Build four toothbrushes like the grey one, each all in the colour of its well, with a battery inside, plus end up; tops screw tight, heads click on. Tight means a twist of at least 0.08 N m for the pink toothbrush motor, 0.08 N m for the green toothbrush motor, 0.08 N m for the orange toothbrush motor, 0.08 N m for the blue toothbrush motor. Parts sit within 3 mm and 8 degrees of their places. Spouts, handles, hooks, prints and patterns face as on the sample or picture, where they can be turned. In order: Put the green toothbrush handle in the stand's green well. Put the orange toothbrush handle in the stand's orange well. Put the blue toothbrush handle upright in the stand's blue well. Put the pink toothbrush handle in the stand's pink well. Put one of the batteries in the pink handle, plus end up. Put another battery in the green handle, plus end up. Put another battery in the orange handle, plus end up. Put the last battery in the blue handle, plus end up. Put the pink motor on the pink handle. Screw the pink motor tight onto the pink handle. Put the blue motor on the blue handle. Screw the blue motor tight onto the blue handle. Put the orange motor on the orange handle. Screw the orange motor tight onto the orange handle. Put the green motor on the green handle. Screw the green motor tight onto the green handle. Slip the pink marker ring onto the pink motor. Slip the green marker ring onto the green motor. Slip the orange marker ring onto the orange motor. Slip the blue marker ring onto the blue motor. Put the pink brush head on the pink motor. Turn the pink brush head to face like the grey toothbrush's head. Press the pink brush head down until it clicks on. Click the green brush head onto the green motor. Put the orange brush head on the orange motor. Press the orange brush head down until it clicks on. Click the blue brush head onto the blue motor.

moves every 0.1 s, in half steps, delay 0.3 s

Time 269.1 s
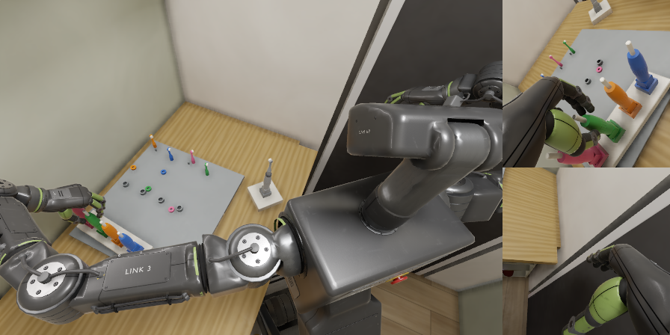C554 R612622384500600500442500582096t515488623i521606624m504606625r487607622l472604602e686603327 L390670327500600499431499428030t515475624i524432625m506430626r490459561l478460555e427615262

L501496504502406502500r500500502
L503498505502412500500r500500502l500500501
L502498502500418500500r500500502
L499498504500420500500e513492484
L499498504500422500500r500501501
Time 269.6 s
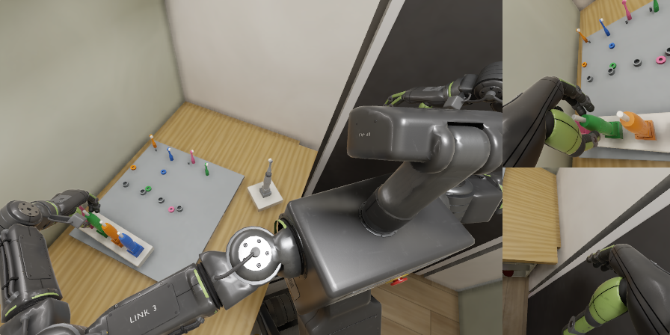C554 R612622383500600500442500582096t515488623i521606624m504606625r487607622l472604602e686604327 L391670327500600499513499401030t515476624i524432626m506431625r490459564l478461559e436617242

Re499502504 L500498502500422500500r500501501e497500504
L500500502500420500500
L497498504500410502500
L498500502500402502500
L498498502500400502500
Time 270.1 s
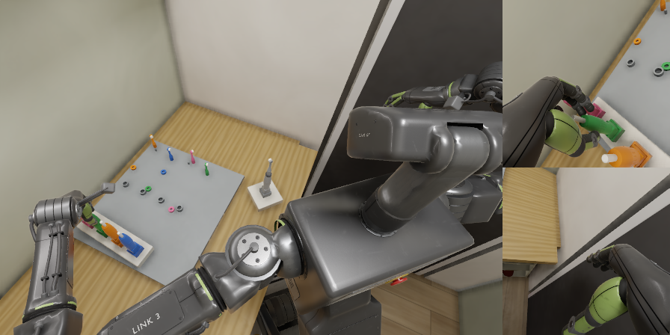C554 R612622383500600500442500582096t515488623i521606624m504606625r487607622l472604602e686604327 L391669327501600500576499435030t515476624i524432626m506431625r490460566l479461560e436615241

L498498502500406500500
L498500502500420500500
L498500500498442500500
L500498500498470500500
hold
